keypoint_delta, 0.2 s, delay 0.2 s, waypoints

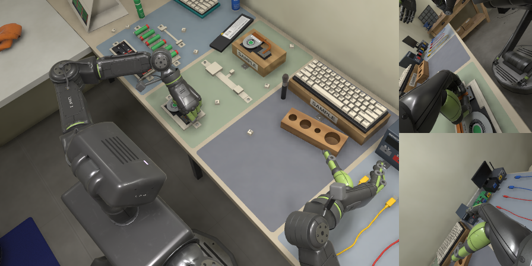R 248 781 396, 15 23 96, 95 24 -20, 96, tips 15 -12 123, 21 106 124, 4 106 125, -13 107 122, -28 104 102. L -166 1059 734, 2 100 0, -62 1 78, 0, tips 17 -35 104, 19 -56 103, 7 -43 74, -10 -40 66, -21 -39 59. Base. Camera 1067, -10 84 53, 99 12 0

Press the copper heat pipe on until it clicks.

R500500501500500499500500499 L498516500496500504501500496t500501501i499496505m500500498r500500499l500500500 B500501500
